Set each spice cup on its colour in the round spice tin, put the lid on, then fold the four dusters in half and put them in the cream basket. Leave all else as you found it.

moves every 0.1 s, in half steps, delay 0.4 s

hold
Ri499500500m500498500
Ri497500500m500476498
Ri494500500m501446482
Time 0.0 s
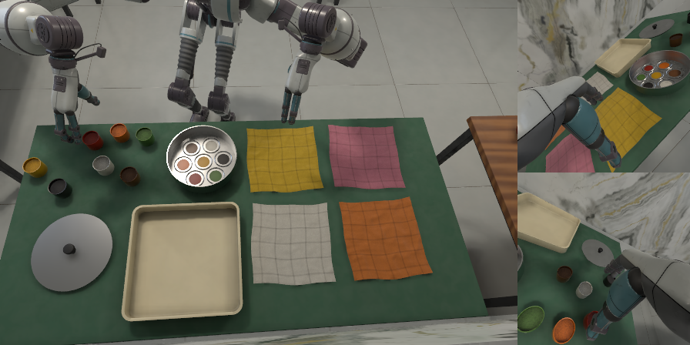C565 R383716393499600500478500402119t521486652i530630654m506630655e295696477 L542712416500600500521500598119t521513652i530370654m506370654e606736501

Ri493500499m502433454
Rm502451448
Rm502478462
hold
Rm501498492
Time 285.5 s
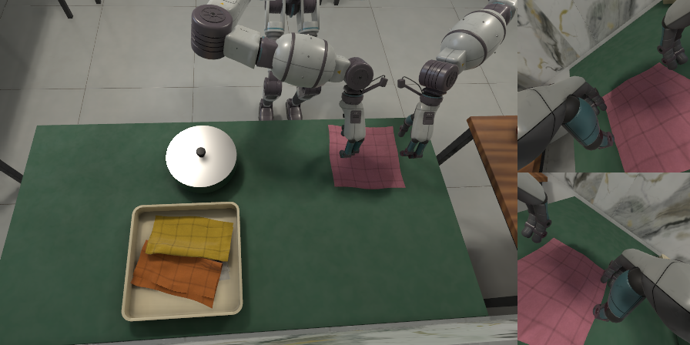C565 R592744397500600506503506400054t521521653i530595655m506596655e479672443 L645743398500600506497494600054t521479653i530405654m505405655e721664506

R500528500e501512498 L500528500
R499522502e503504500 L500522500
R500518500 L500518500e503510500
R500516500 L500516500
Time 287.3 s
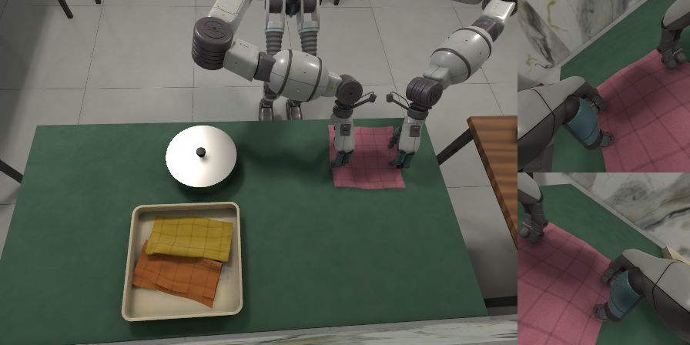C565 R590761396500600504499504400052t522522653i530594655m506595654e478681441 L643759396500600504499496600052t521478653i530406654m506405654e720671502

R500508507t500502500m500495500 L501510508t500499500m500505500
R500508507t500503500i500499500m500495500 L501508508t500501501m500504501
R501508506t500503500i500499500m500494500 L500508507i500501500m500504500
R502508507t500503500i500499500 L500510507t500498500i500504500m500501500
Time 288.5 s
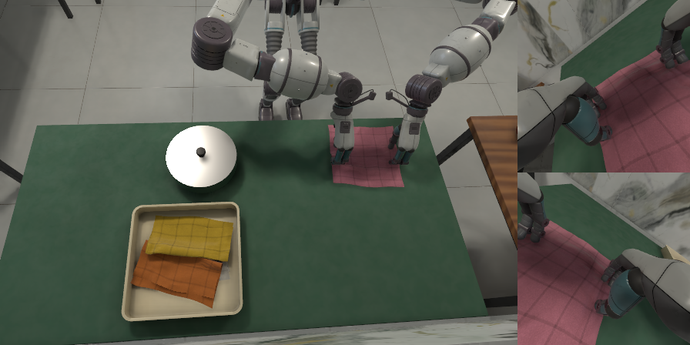C565 R590761399500600504499504400043t522532653i530600654m506592654e478681442 L643759399500600504499496600038t522466653i530401655m506415654e721671504

Rt500498501i500501500m500495501 Lt502476493i499518498m500508498
Ri500502500m500496500 Lt502476492i499520497m500508497
Ri500501500m500495500 Lt499510503i500501500m500498501
Rm500494500 Lt499507503i500503500m500501501
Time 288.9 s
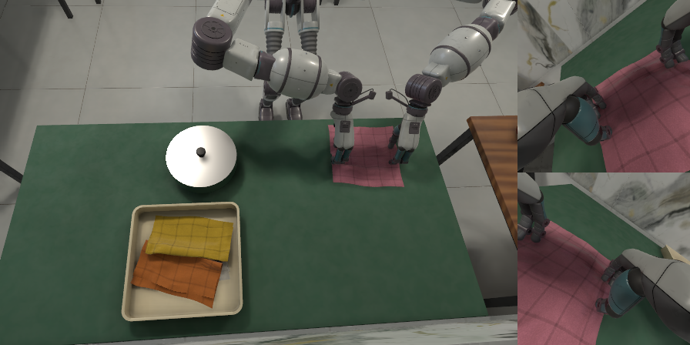C565 R590761399500600504499504400038t522537652i530600655m506590654e478681442 L643759399500600504499496600036t522465653i530400655m506418654e721671504

Rt500506498i500494500m500497499 L500506503
Rt500498500i500499500m500499499 Lt500499500i500500501
Rt500499500i500497500 Lt500500501
Ri500493500 Lt500502501
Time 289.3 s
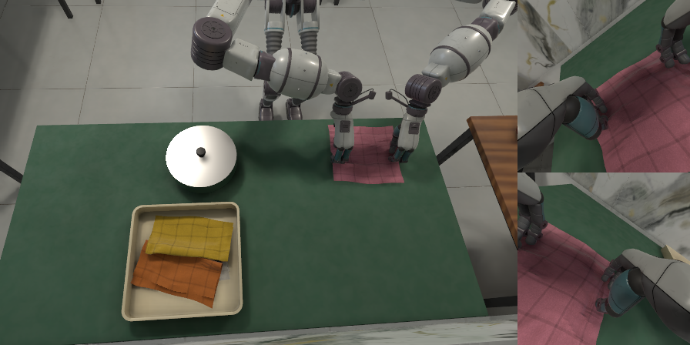C565 R590761399501600504499504400038t522535653i530600654m506586655e478681442 L643759400500600504499496600005t523444647i529413653m506426652e721671504

Ri500490500 Lt499503501i500499500
Rt500499500i500499500 Lt499503501i500498500m500500501
Rt501510498i500492499m500496499 Lt500504501
Rt502521494i500485498m500492498 Lt500503501i500497501
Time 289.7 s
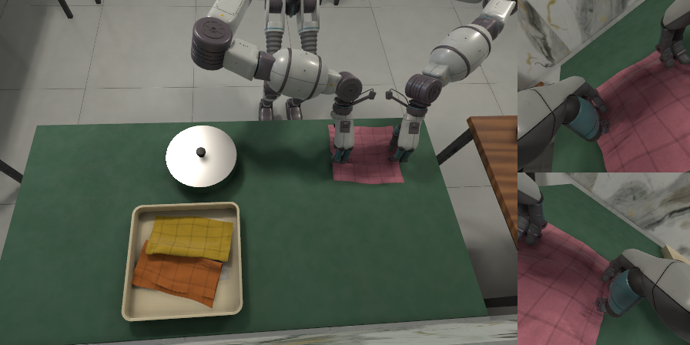C565 R590761399500600504499504400037t522535653i530600654m506585654e478681442 L643759400500600504499496600013t522453651i529412654m506426653e721671504

Rt503526491i500481497m500491497 Lt500503501
Rt499491502i500503500m500501501
Rt498488505i500501501m500502502
Rt499496502i500497500m500499500
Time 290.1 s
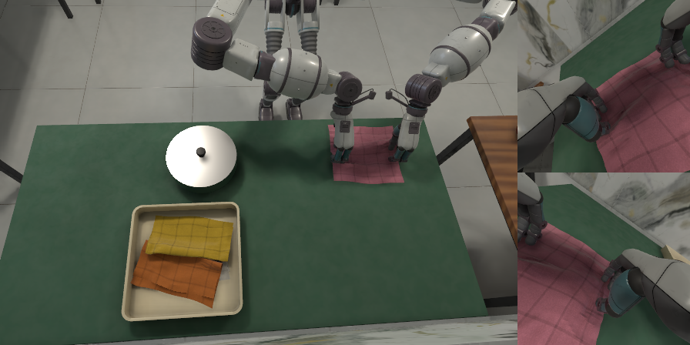C565 R590761399501600504499504400031t522539652i530598654m506583654e478681442 L643759400500600504499496600017t522456652i529412654m506426654e721671504

Rt499491502i500500501m500501501
Ri500498501
hold
Ri500498501
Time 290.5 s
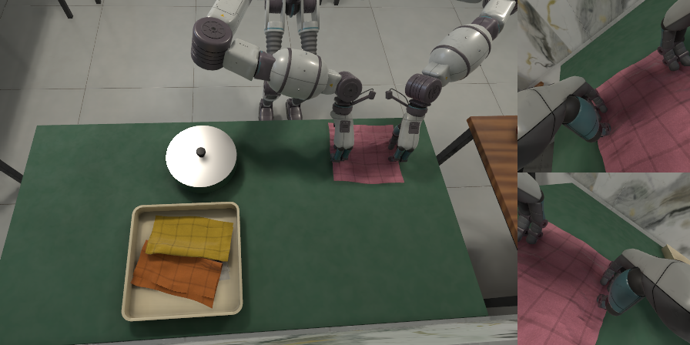C565 R590761400500600504499504400022t522542652i530588653m506580654e478682442 L643759400500600504499496600020t521459653i529411654m506426654e721671504

Ri500496500 L500508500500500500500
R500508500497500500500 L500508500497500500500
R500510503494500501500i500496500m500501500e503496500 L502508501496500499500
R499508504494500501500i500496500 L502508501496500499500
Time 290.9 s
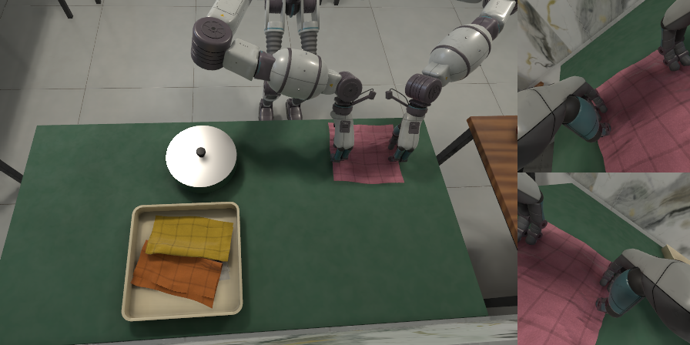C565 R590761400500600504499504400027t521535653i530586654m506580654e478682442 L643759400500600504499496600019t521459653i529412654m506426654e721671504

R500508503i500495500 L500508500496500499500
L500508500
R500508500502500501500i500494499
Rt501500500i500494499
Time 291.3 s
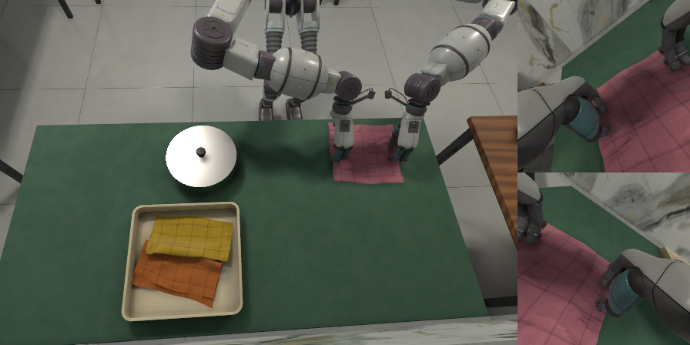C565 R590761399501600501499501400028t521535653i530584655m506581654e478681442 L643759400500600501499499600019t521459653i529412654m506426654e722671505

Ri500494499
R500506503i500494499 L501506498
R499502502 L501502498503500500500
R499498502t501499500i500496498m500501500 L500498497t500501500i500499500m500499500
R500494500502498501500t501498500i500498499 L499494494t500504500i500502500m500496500
R501492496t500496500i500505500m500503500 L499494494t500507500i500505500m500492500
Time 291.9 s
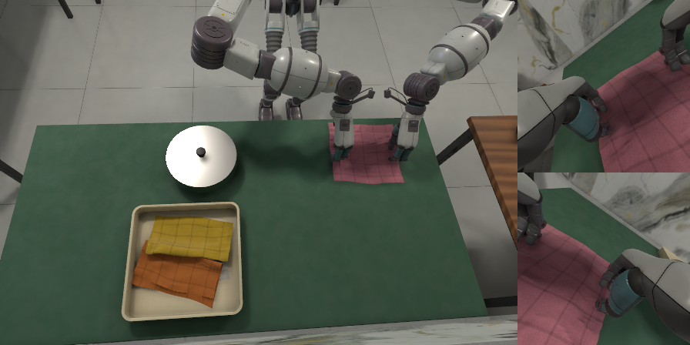C565 R590761399500600499499499400027t521534653i530582655m506581654e478681442 L643759400500600499499501600020t521459653i529411654m506426654e722672505

R500494493i500507501m500503500 L500494493t500509500i500504500m500490500
R502496491i500507501m500503500 L500496493t500506500i500503500m500494500
R502498491t500497500i500505500m500504500 L500496493t500506500i500498500m500494500
R502498491m500503500 L500498493i500498500
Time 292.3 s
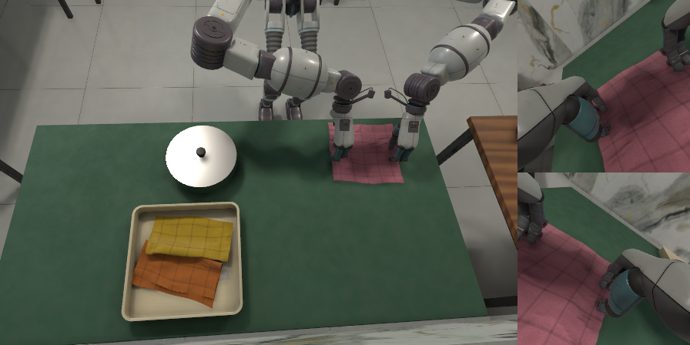C565 R590760400500600500500500400025t522534653i530577654m506582654e478680442 L643759400500600501499499600022t521460653i529411654m506425654e722671505

R502498491t500496500i500504500m500504500 L500498493t500506500i500495500m500495500
R500498493m500502500 L499498494t500503500i500498500m500497500
R499498494t500496500i500504500m500503500 L501498496t500504500i500496500m500496500
R501498496 L500498497
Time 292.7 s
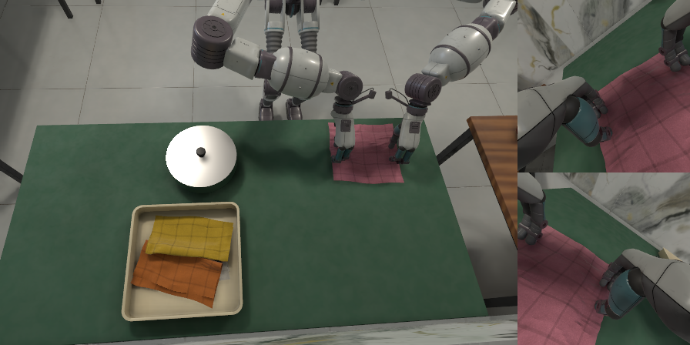C565 R590759398500600500500500400034t522531653i530585655m506585654e478680442 L643758398500600501499499600032t521468653i529415654m506416654e721670504

Ri500502500m500502500
hold
hold
R500504500 L500502500
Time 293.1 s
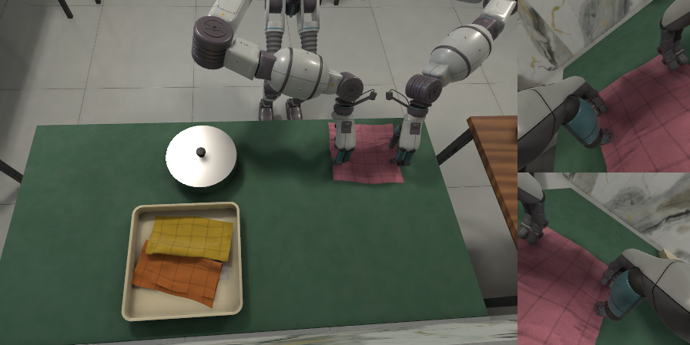C565 R591759396500600500500500400042t521527653i530589654m506589654e478680442 L643757397500600501499499600042t521473653i529411654m506411654e721670503

R500506500 L500504500
R500508500 L500508500497500500500
R500508500 L500510500
R500508500498502499500 L502510501
R498508499 L502508501
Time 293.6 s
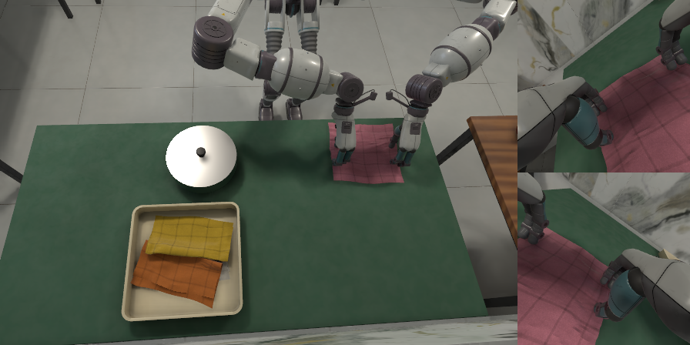C565 R591759396500600500500500400046t521525653i530591654m506591654e479680442 L643757397500600501499499600045t521475653i529409654m506409654e721670503

R498508499e503498500 L500508500
R500508500 L500508500
Lt500501501
L500508500500500500500m500500501
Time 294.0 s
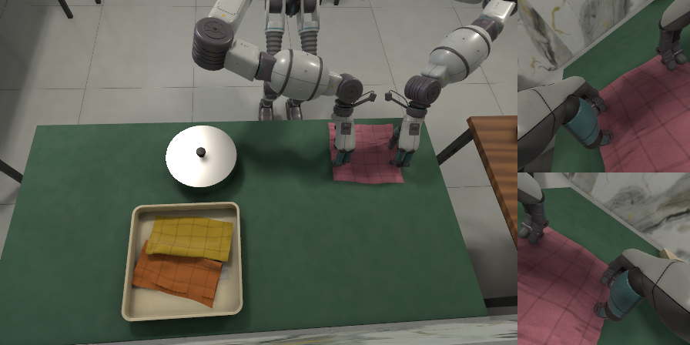C565 R591761396500600500499500400046t521525653i530591654m506591654e479681441 L643759397500600499499501600045t521475653i529409654m506409654e721671503

Li501500501
Li501500500
Rt500501500i500499500m500499500 Lt501499500i500501500m500502500
Rt500503500 L502508501t501497500i500502500m500501500
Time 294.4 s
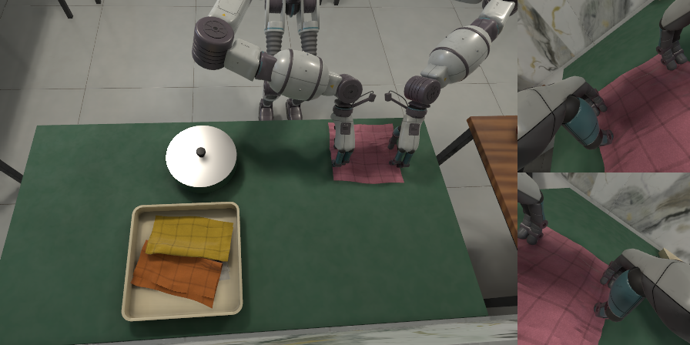C565 R591761396500600499499499400046t521525653i530591654m506591654e479681441 L643759397500600499499501600045t521474653i529409654m506409654e721671503

R499508502t501510499i500494500m500498500 Lt501493499i500505499m500503499
Rt501517497i500490498m500495499 Lt501489498i500508499m500503499
Rt501517497i500489498m500494499 Lt501490498i500506499
R500508500502500501500t500509498 L501508498t501493499i500502500
R502506501t500502500m500495500 Lt501491499i500503500m500503500
R500506503t500498501i500500501 Lt501493499i500502500
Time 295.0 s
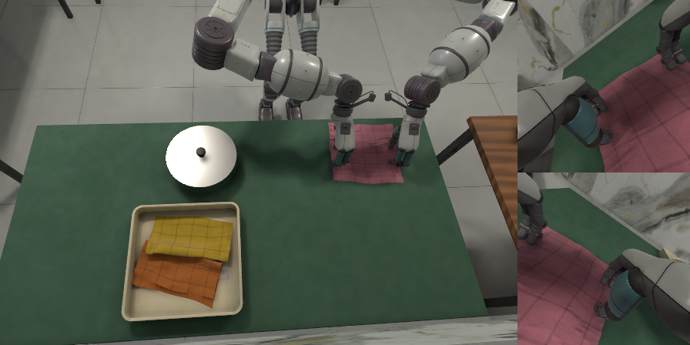C565 R591761396500600499499499400044t522527653i530591655m506591654e479681441 L643759397500600499499501600043t521473653i530410655m506410654e721671503

Rt500496501i500502501
R500506503t500496501 L500506500t501494499i500502500m500503500
Rt499496501m500497500
Rt499496501
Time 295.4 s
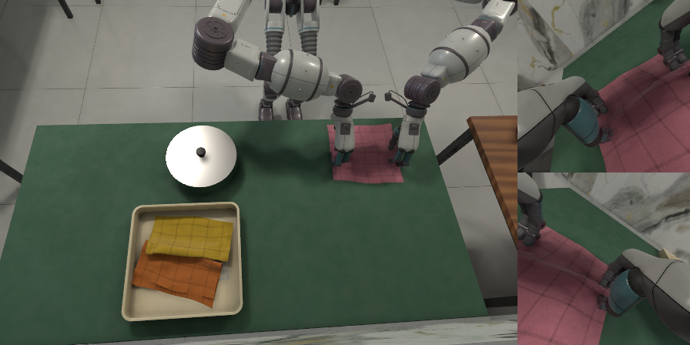C565 R591761396500600499499499400022t522542650i530580653m506588653e479681441 L643759397500600499499501600034t521469653i530416654m506413654e721671503

R499506504i500502501 L500506503t500499500
Rt500498501i500501501 Lm500502500
Rt500504500i500497500m500496500 Lt500495499i500503499m500504499
Rt501509498i500494498m500494499 L500506503
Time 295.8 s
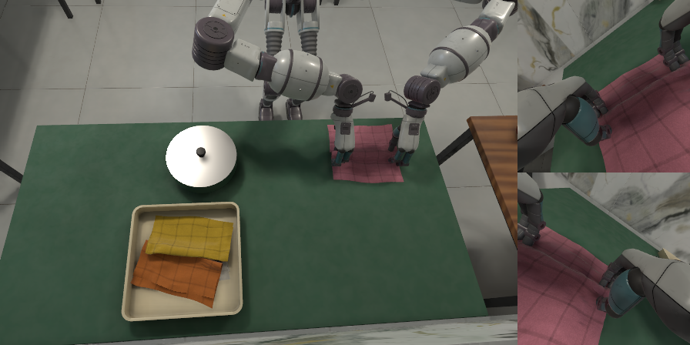C565 R591761396500600499499499400026t522538652i530582654m506587654e479681441 L643760397500600499499501600026t522463652i530418654m506415654e721671503

R500508503m500494499 Lt500496500
Rt500504499i500497499 Lt500498500
R502506504 Lt500497500i500501500
Rt500505499i500496500m500495499 L502506501t501492498i500505499m500503499
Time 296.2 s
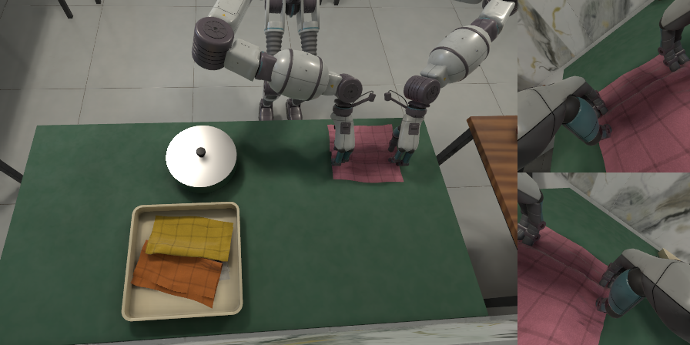C565 R591761396500600499499499400027t522537652i530582654m506586654e479681441 L643760397500600499499501600024t522462652i530419654m506415654e721671504

Rt501509498i499493499m500493499 Lt501489497i500507499m500504499
R500506503t501514495i499490497m500492498 L502506501t502482494i500511497m500507498e505512504
R499506504t501514495i500490497m501491498 Lt501483494i500510497m500506499e503508502
R499504504 L500504503t501487495i500510497m500506499
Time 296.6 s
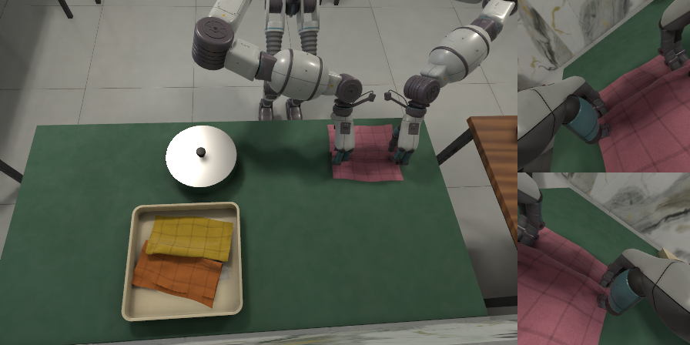C565 R591761397500600499499499400016t522544651i530577653m506583654e479681441 L643760397500600499499501600020t522460652i530421653m506419653e721671504

R499502504t501508498i500493498 L499502504t501489497
Rt500506499m500498500 Lt500491497i499509498
Rt500502500i499495499 Lt500495499i499507499m500501501
R500504500t500499501i500497500m500499501 Lt500498500i499505499
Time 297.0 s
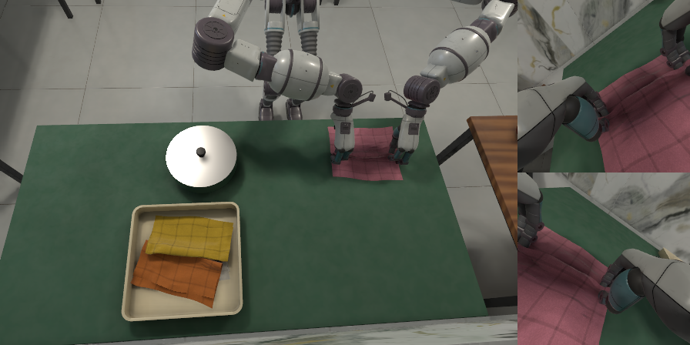C565 R591762397500600499499499400001t523552648i529572652m506576652e479681441 L643760397500600499499501600002t523448649i530428652m506425652e722672504

Rt500496502i500498500m500500501 Lt499501501i500503500m500500501
Ri500499500 Lt499503501i500501500
Rt499497501 Lt499503501
Rt499500500i500498500m500499500 Lt500501501i500502500
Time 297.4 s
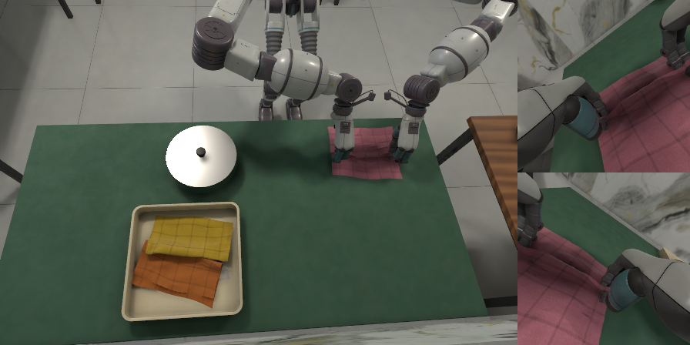C565 R591761397500600499499499400000t523553649i530572653m506573653e479681441 L643760398500600499499501600000t523448650i529428653m506427653e722672504

Rt500506498i500494499m500497500 Lt501494499i500505499m500502500
Rt501514495i500490497m500495499 Lt501486495i500510497m500504499
Rt502519492i499486494m500493497 Lt502480492i500515494m501507498
Rt502519492i499486494m500492497 Lt502480492i499516494m501507498
Rt502519492 Li499516494
Ri500485494 Li499517494m500506498
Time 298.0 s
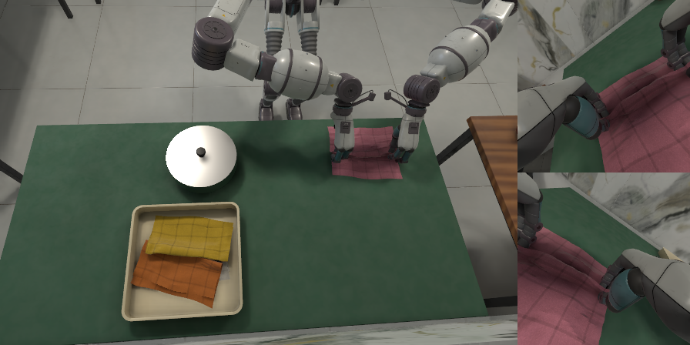C565 R591761397500600499499499400000t522551651i530571653m506572653e479681441 L643760398500600499499501600001t522449651i530429654m506428653e722672504

Rt503519492 Lt502479491
Li500518493m500507497
Lt502478491
Rt503519492m500493497
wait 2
Li498519493
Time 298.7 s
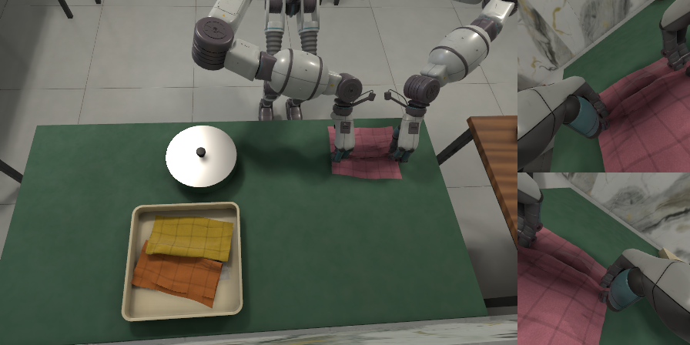C565 R591761397500600499499499400000t522553650i530570653m506571653e479681441 L643760398500600498499502600000t523448651i530429654m506431653e722672504

Ri500484494
Rt503520492 Li499519493
Lm500504499
Rm501495498 Lt503477490
Lt502477490
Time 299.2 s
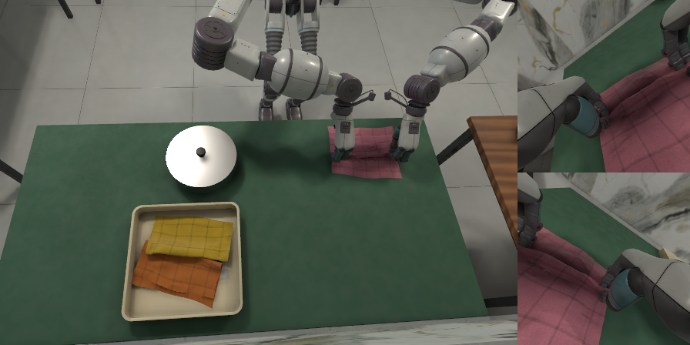C565 R591761397500600499499499400000t522553650i530570653m505569653e479681441 L643760398500600498499502600000t523448651i530429654m506434652e722672504

R500504500t502520491i498483493 L499504502i499519492
R500500500m500495498 L499500502m501504498
R500496500 L499496502
R500492500 L497490500
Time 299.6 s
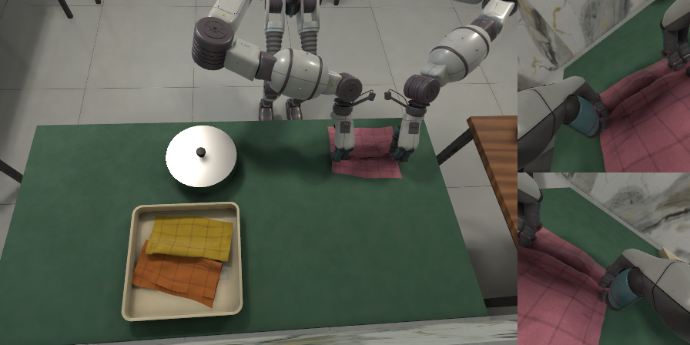C565 R591761397500600499499499400000t523553651i531570654m506568652e479681441 L643759398500600498499502600000t523448651i530429654m506435652e722672504

R502488501 L497486500
R502486501 L497486500
R500486500 L500486500
R501484498 L498484499
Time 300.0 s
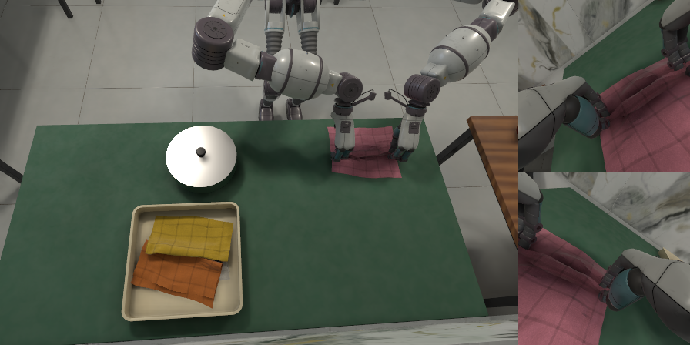C565 R591760397500600499499499400000t522553650i529571654m506567652e479681441 L643759398500600499499501600000t523448651i530429654m506435652e722672505

R501482498e502484501 L498482499
R500478500e500478503 L499478502
R502474501500498500500 L500474500e502490507
R502470501 L500470500500498500500e502494507
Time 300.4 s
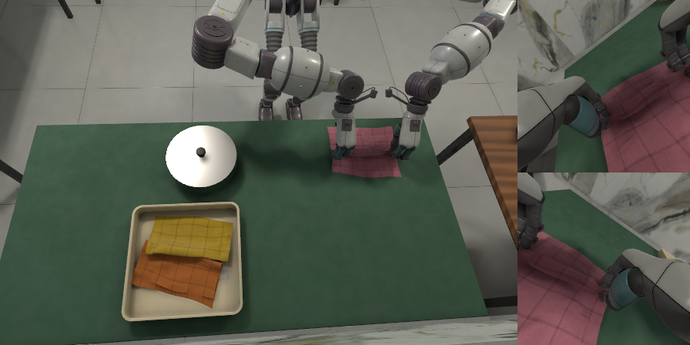C565 R591758398500600500499500400000t522553650i529571654m506567652e479680442 L643756398500600499499501600000t523448651i530429654m506435652e722670505

R500472500502498501500 L499472502
R501468498 L498468499
R501468498500498500500 L500470500
R500468500e494478505 L502468501
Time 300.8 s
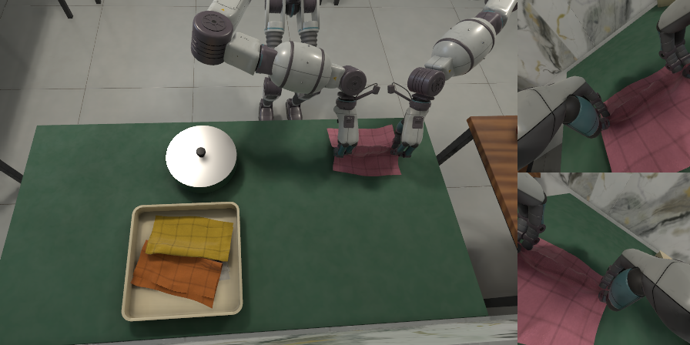C565 R591752398500600499500499400000t522553650i529571654m506567652e479676442 L643751398500600499499501600000t523448651i530429654m506435652e722668506

R500466500500498500500e496476505 L499464502500498500500
R500460500e496478505 L499462502
R500460500500498500500e496480505 L499460502e501490506
R501452498498498499500e497474508 L500452500500498500500e500496503
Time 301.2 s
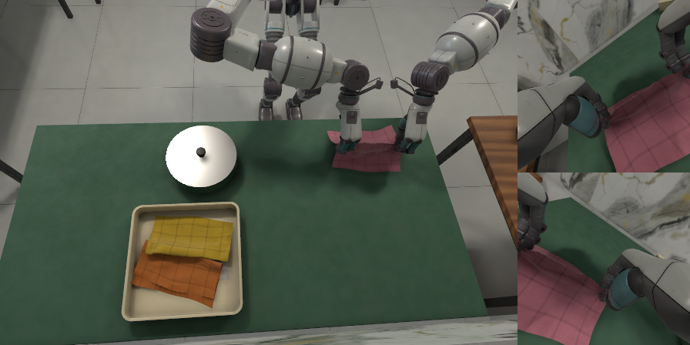C565 R591746397500600500501500400000t522553650i529571654m506567652e478674443 L643744398500600499498501600000t523448651i530429654m506435652e722666507

R500454500e498478506 L500456503500498500500e500486507
R501452498497498500500e498476506 L500452503e498480509
R500452500e498478506 L499450502498498499500
R500450500e497474508 L499450502
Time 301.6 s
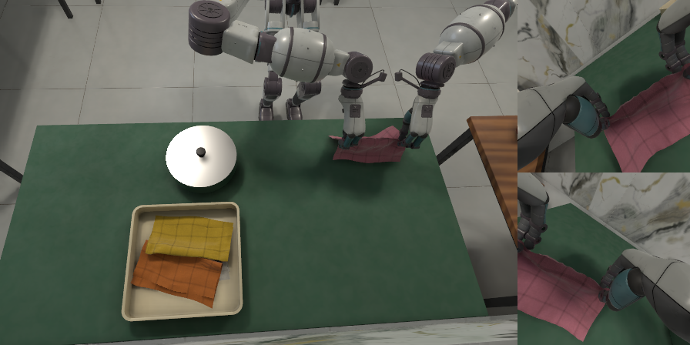C565 R591737397500600499503499400000t522553650i529571654m506567652e477669444 L642735399500600499497501600000t523448651i530429654m506435652e722663508

R500452500500498500500e497474508 L500454503498498499500
R501452498 L502452501
R501452498498498499500 L499452502
R500458500498498499500 L499456502499498502500
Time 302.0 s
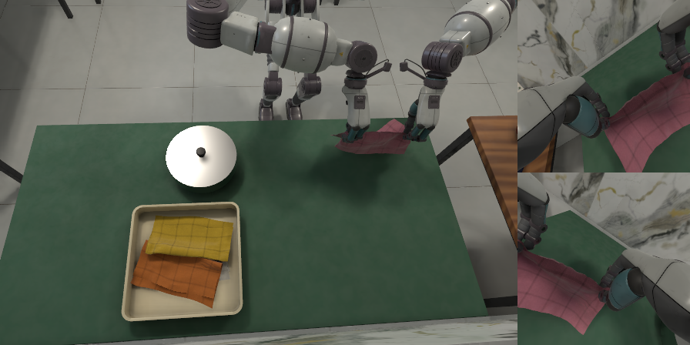C565 R591726397500600498503498400000t522553650i529571654m506567652e476663445 L642725399500600498495502600000t523448651i530429654m506435652e722660510

R498458499497498500500 L500460500
R500468500 L502470501
R503480500 L500480500498500499500
R501492498e503490502 L500492500
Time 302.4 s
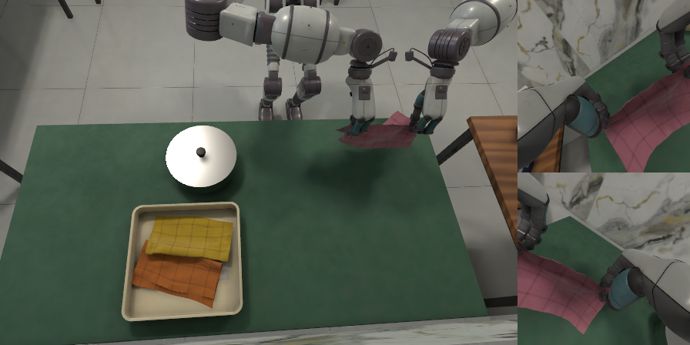C565 R592716397500600497505497400000t522553650i529571654m506567652e476659447 L642714399500600497494503600000t523448651i530429654m506435652e721656512

L500498500
R500500500
hold
hold
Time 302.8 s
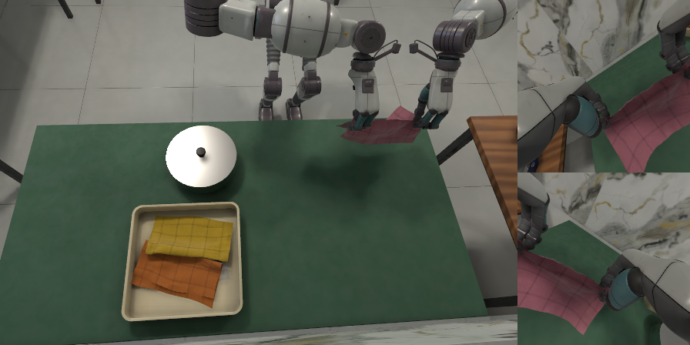C565 R592710396500600496506496400000t522553650i529571654m506567652e476656447 L642709400500600496494504600000t523448651i530429654m506435652e721654513

hold
hold
hold
hold
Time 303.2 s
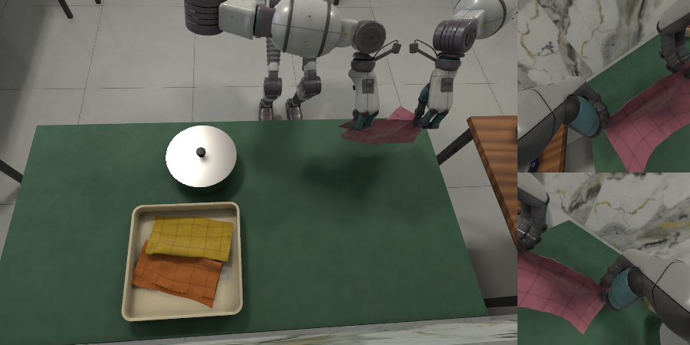C565 R591710396500600496506496400000t522553650i529571654m506567652e476655448 L642708400500600496494504600000t523448651i530429654m506435652e721654513

hold
hold
hold
B501498500
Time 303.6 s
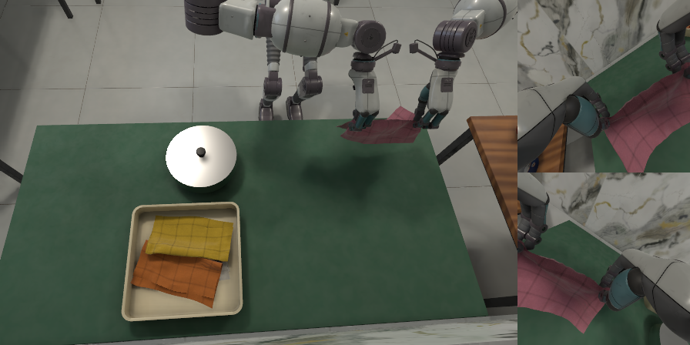C565 R591710396500600496506496400000t522553650i529571654m506567652e476655448 L642709400500600496494504600000t523448651i530429654m506435652e721654513

B502496500
B503494500
B503492500
B504490499
B505487499
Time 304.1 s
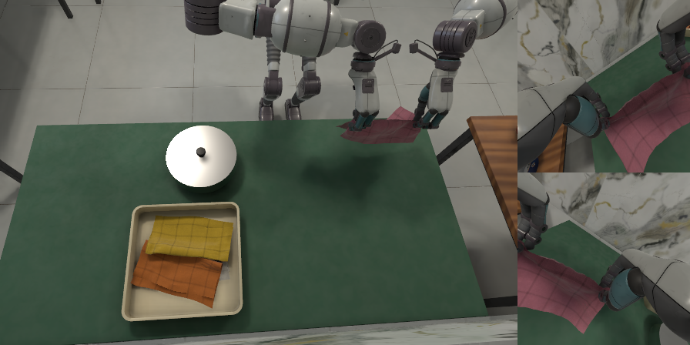C565 R591710396500600496506496400000t522553650i529571654m506567652e476655448 L642708399500600496494504600000t523448651i530429654m506435652e721654513

B507485500
B508483500
B508482499
B509480499
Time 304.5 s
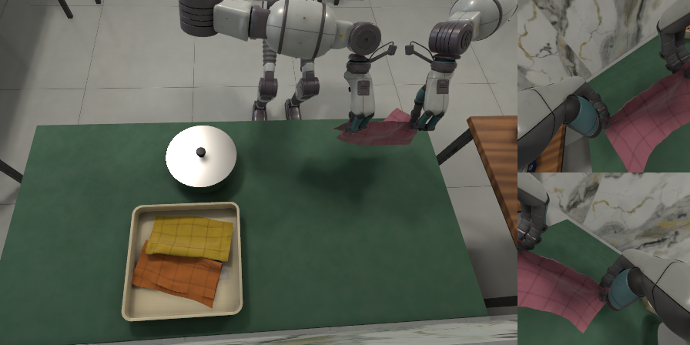C565 R587710394500600496505496400000t522553650i529571654m506567652e472655446 L638708397500600496494504600000t523448651i530429654m506435652e718654511

B510478500
B510476500
B511474499
B512472499
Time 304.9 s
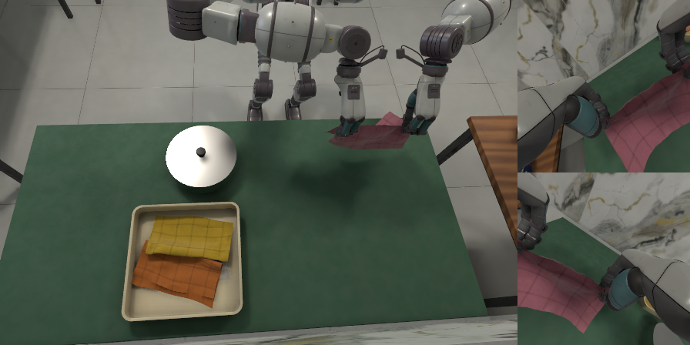C565 R580710390500600496505496400000t522553650i529571654m506567652e465655442 L631709393500600496494504600000t523448651i530429654m506435652e711654507

B513470499
B514469499
B514468499
B514467499
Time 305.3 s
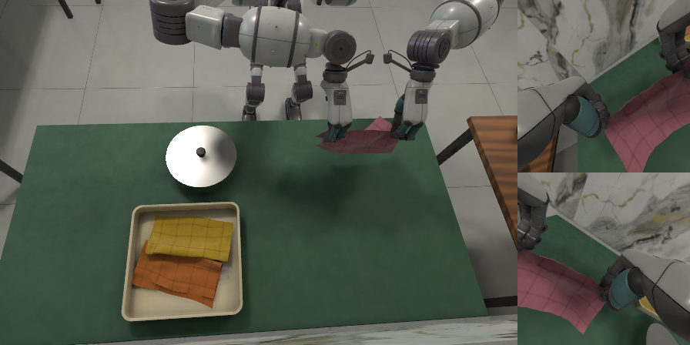C565 R569710385500600496505496400000t522553650i529571654m506567652e455655437 L620708388500600496494504600000t523448651i530429654m506435652e701654501

B515466499
B516464499
B516463500
B516462499
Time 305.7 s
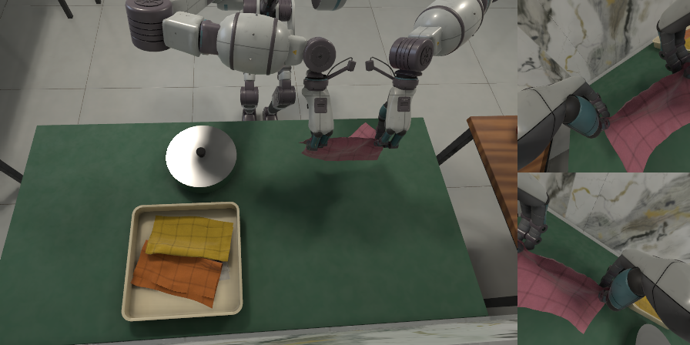C565 R555710378500600496505496400000t522553650i529571654m506567652e442655431 L606709380500600496494504600000t523448651i530429654m506435652e688654494

B517462499
B517461499
R500500500 B518460499
B518460499
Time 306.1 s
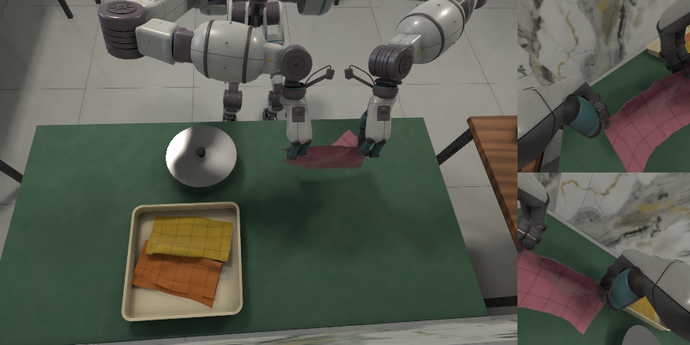C565 R540710370500600496505496400000t522553650i529571654m506567652e427655423 L591709372500600496495504600000t523448651i530429654m506435652e673654486

B518460499
B517459499
B517459499
B518459499
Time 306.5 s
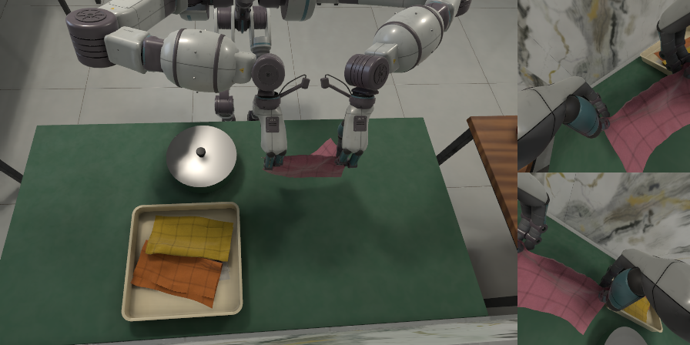C565 R523710361500600496504496400000t522553650i529571654m506567652e410655415 L574708364500600496495504600000t523448651i530429654m506435652e656654477

B518460499
B518460499
B517460499
B517461499
